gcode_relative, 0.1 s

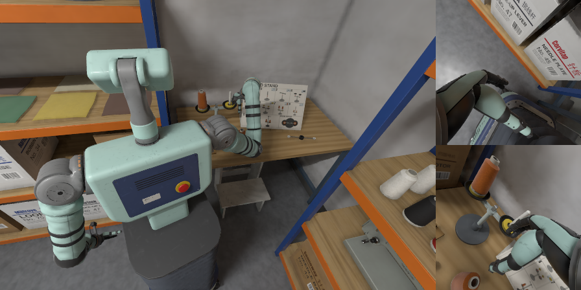R 352 -524 1016, 1 0 -100, 99 -14 1, 63, tips 12 2 105, 18 77 105, 3 77 105. L 195 261 505, 7 -90 -43, -42 -42 81, 81, tips 13 10 103, 18 -89 104, 3 -89 105. Base. Camera -426 37 1657, 61 -36 -70, -46 -89 6

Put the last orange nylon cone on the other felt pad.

T1 G91 G1 X-8.5 Y-6.4 Z-20.3 A0.1 B-0.1 C-3.9 S62.7
